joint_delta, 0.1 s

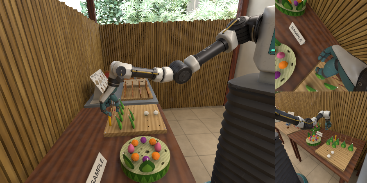R joints 48 24 53 19 -81 -2, 582 -454 168, -26 9 -96, 94 -20 -27, 27, tips 15 26 125, 24 67 125, 6 67 125, -10 40 66, -21 39 59. Torso joints 448. Base. Camera 788 150 493, -48 -81 -33, -85 52 -4

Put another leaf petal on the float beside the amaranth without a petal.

R442589535623507551501t500500500i501500500m500501500r500500500l500500500 B500500500
